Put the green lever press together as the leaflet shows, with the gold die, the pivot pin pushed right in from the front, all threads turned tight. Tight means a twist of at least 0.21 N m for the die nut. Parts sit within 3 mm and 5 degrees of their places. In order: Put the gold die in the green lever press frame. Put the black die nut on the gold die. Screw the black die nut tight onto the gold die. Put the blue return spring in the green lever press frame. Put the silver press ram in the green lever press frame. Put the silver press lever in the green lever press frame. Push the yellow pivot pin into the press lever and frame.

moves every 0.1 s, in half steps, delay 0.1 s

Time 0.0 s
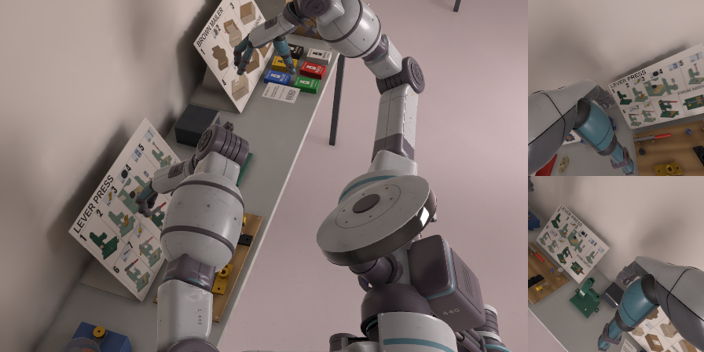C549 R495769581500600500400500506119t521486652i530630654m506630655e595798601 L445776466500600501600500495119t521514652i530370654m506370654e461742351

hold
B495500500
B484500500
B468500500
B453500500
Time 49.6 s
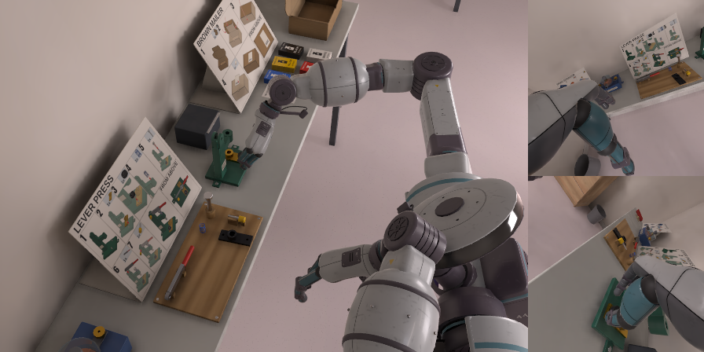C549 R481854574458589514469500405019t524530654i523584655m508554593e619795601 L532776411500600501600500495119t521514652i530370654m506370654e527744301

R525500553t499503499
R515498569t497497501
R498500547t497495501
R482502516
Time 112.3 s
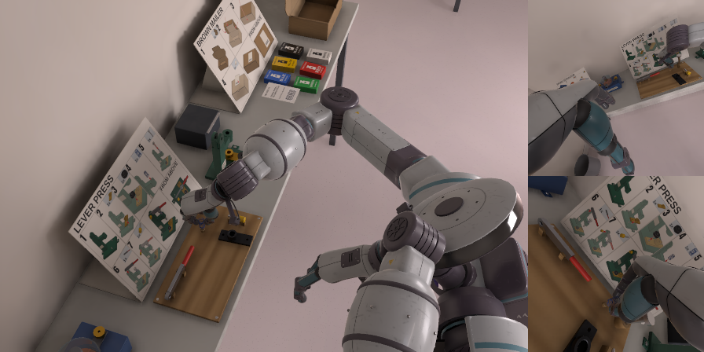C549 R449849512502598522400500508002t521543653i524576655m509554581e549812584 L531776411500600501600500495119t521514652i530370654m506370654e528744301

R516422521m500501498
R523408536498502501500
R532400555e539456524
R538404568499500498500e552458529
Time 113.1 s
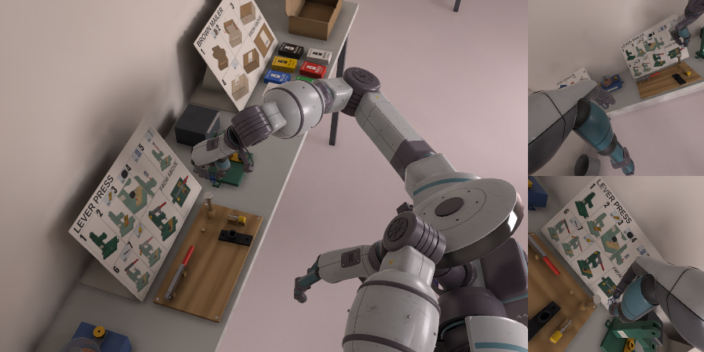C549 R461814536502598520400500509002t521543653i524576655m509555579e568800594 L531776411500600501600500495119t521514652i530370654m506370654e528744301

R526460612
R520474615497500500500
R516492613
R511506610
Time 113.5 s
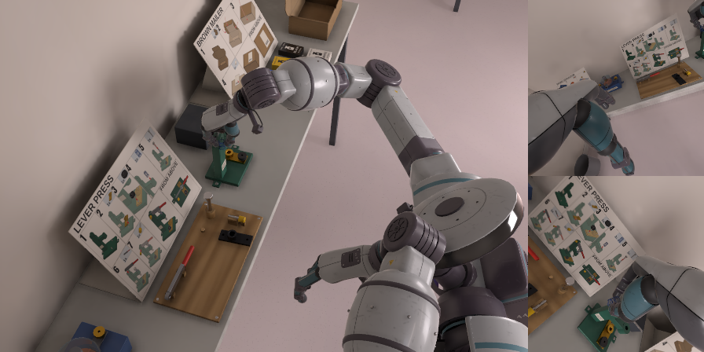C549 R466808559502598518400500509002t521543653i524576655m509555579e583798598 L531776411500600501600500495119t521514652i530370654m506370654e528744301

R505524607500502500500
R502536599
R499550581
R496556559500500500500
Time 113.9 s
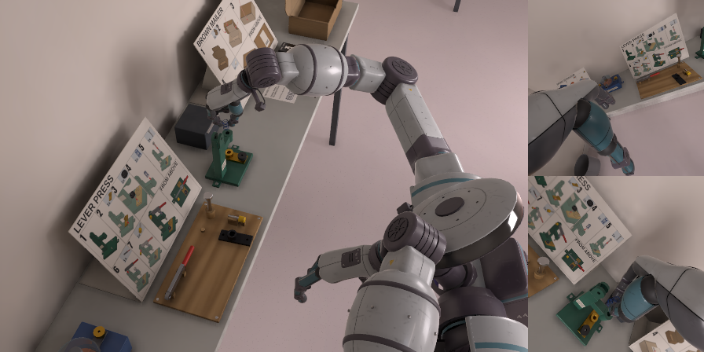C549 R466815579503598518400501510002t521543653i524576655m509555579e593799600 L531776411500600501600500495119t521514652i530370654m506370654e528744301

R496556535
R498548515
R501530504
hold
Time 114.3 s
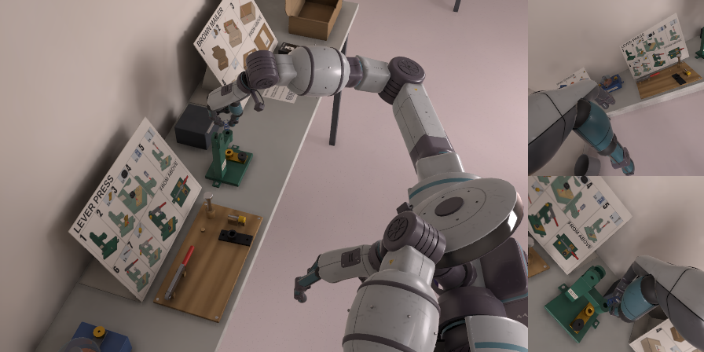C549 R466824584503598518400501510002t521543653i524576655m509555579e597799601 L531776411500600501600500495119t521514652i530370654m506370654e528744301

hold
R499498498
hold
hold
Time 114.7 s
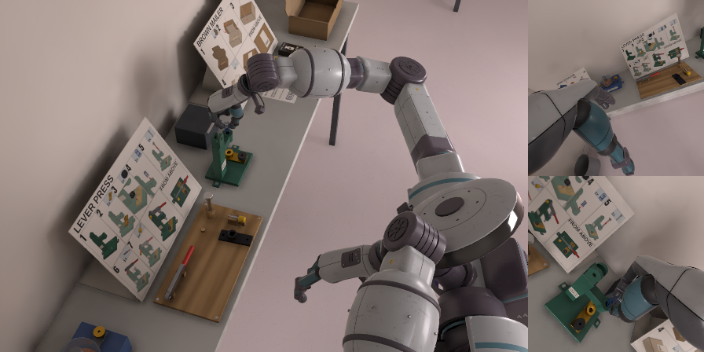C549 R466824584503598518400501510002t521543653i524576655m509555579e597799601 L531776411500600501600500495119t521514652i530370654m506370654e528744301

R498506501
R498510501502498499500
R498514501
R497512500
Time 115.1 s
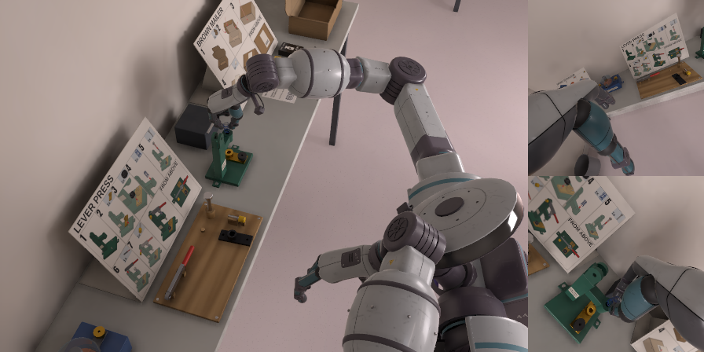C549 R466826584503598519400501509002t521543653i524576655m509555579e597800601 L531776411500600501600500495119t521514652i530370654m506370654e528744301

R500508500
hold
hold
hold
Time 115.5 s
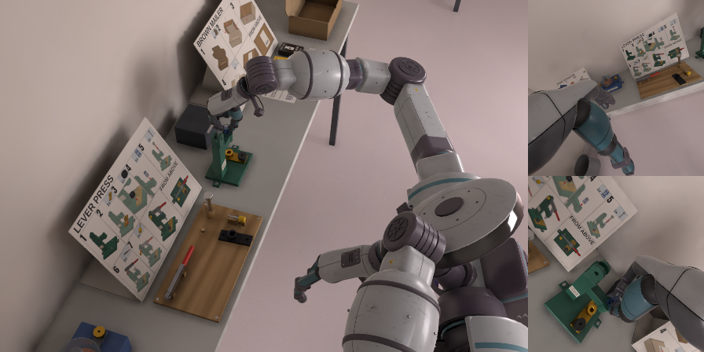C549 R466827584503598519400501509002t521543653i524576655m509555579e597800601 L531776411500600501600500495119t521514652i530370654m506370654e528744301

hold
hold
Rt502506498i501494498
Rt500502499i500498499
Rt500499500i500501500
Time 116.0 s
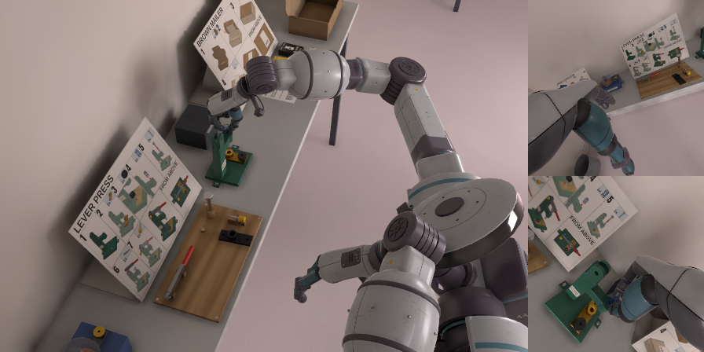C549 R466827584503598519400501509003t521543653i524576654m509555579e597800601 L531776411500600501600500495119t521514652i530370654m506370654e528744301

hold
Rt500499500i500501500
Rt500499500i500501500
Rt500497500i499503500
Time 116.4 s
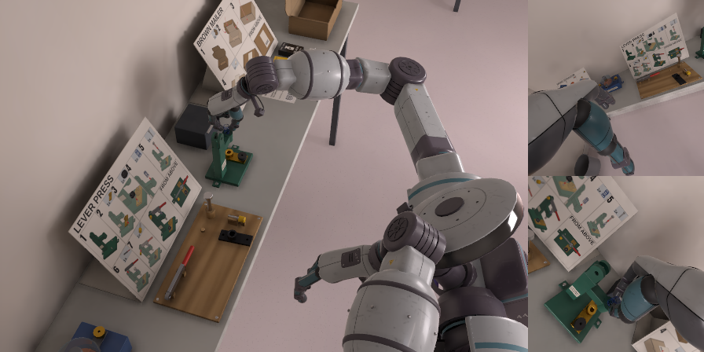C549 R466827584503598519400501509005t521541653i524578655m509555579e597800601 L531776411500600501600500495119t521514652i530370654m506370654e528744301

Rt500492500i499506500m500499503
Rt500490500i499508500m500500505
Ri499505500m500497507
Rm500499508
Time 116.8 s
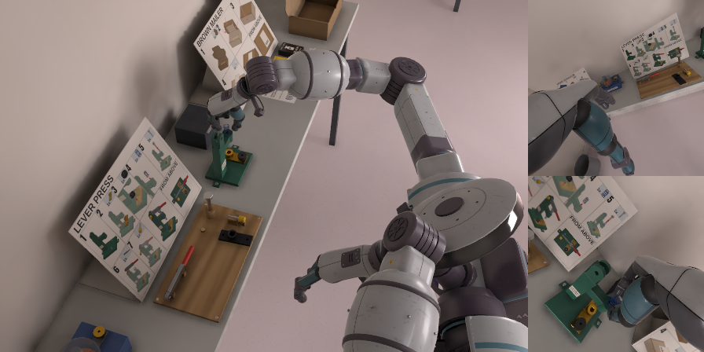C549 R466827584503598519400501509018t521532653i522585655m509554584e597800601 L531776411500600501600500495119t521514652i530370654m506370654e528744301

Rt501499500m500501505
R499496498m500502505
R500478500m500500503
R499456498m500500503e491490502
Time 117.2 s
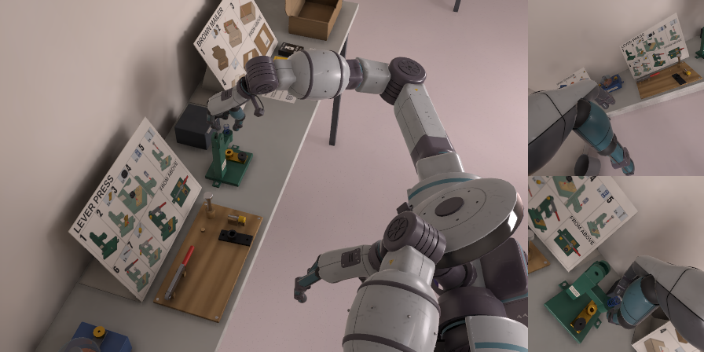C549 R466824584503598519400501509019t521531653i522586655m509554591e596800601 L531776411500600501600500495119t521514652i530370654m506370654e528744301

R495446488m500500502
R489446475
R481454448498502501500
R474458422498504501500
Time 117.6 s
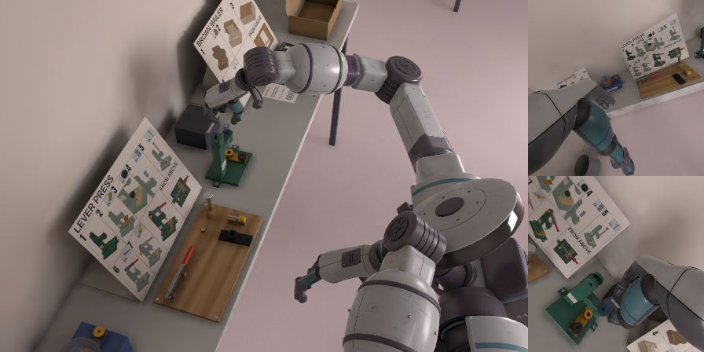C549 R463814577502598518400501510019t521530653i522586655m509554593e591798600 L531776411500600501600500495119t521514652i530370654m506370654e528744301

R472472395498506501500
R473488380498506501500
R475510374e425506481
R479528372497504500500e429508480
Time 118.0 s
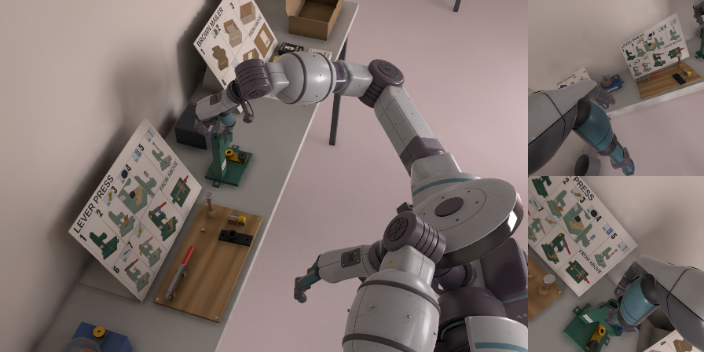C549 R458812556502599517401500513019t521530653i522586655m509554593e576799597 L531776411500600501600500495119t521514652i530370654m506370654e528744301

R482544375497504500500e429512477
R484556381498504501500e434516476
R489558399498504501500
R494554420
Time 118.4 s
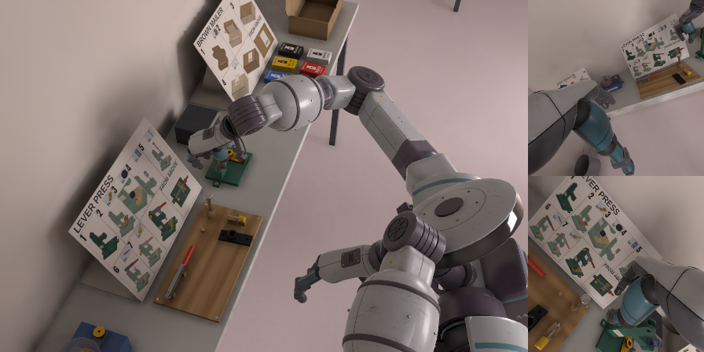C549 R455822532502599516401499516019t521530653i522586655m509554593e563802592 L531776411500600501600500495119t521514652i530370654m506370654e528744301

R498548452498502501500
R499540477
R500524494
R500510500
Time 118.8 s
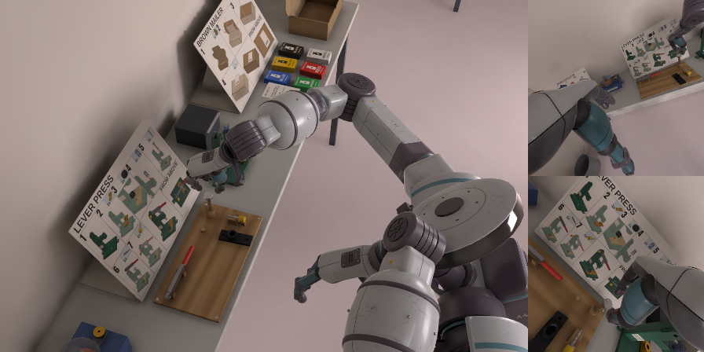C549 R454830525501599515401499517019t521530653i522586655m509554593e560806590 L531776411500600501600500495119t521514652i530370654m506370654e528744301

hold
hold
hold
R497514503499500498500
R495528504
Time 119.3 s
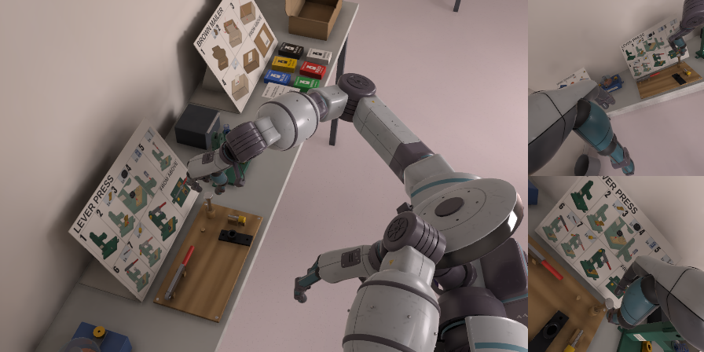C549 R454832526502599514401499517019t521530653i522586655m509554593e560806591 L531776411500600501600500495119t521514652i530370654m506370654e528744301

R497536503499502498500
R498532501
R500520500
hold
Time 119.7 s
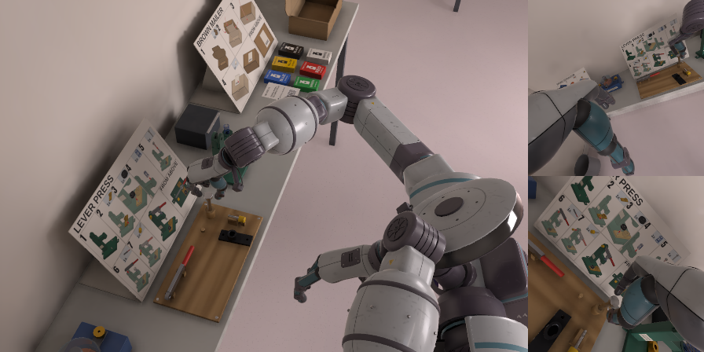C549 R454837526502599514402500518019t521530653i522586655m509554593e561808591 L531776411500600501600500495119t521514652i530370654m506370654e528744301

hold
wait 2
Rt500504500i500497500
Rt500505500i501496500
Rt500505500i501495500
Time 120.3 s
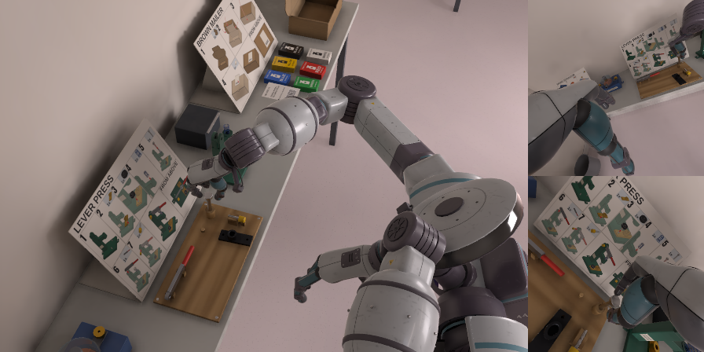C549 R454837526502599514402500518015t522534653i523583655m509554593e561808591 L531776411500600501600500495119t521514652i530370654m506370654e528744301

Rt500504500i501496500
Rt500504500i500496500
Rt500504500i500499500
Rt500503499i500497499
Rt500507498i501492498m500500497
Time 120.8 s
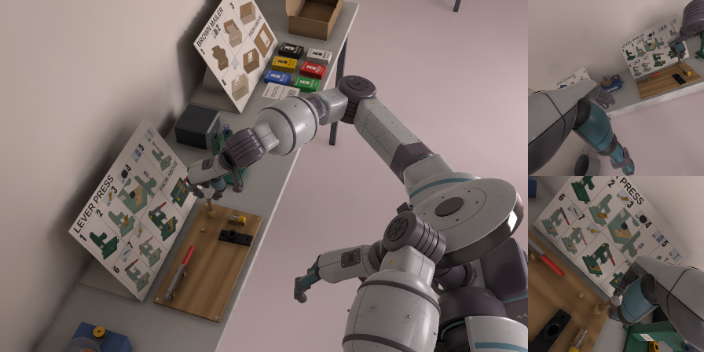C549 R454837526502599514402500518010t522537653i523580655m509554593e561808591 L531776411500600501600500495119t521514652i530370654m506370654e528744301

Rt501510497i502488497m500499496
Rm500500496
R500492500t501511497m500500496
R500476500i501489497m500500496
R500462500m500500496e493482498
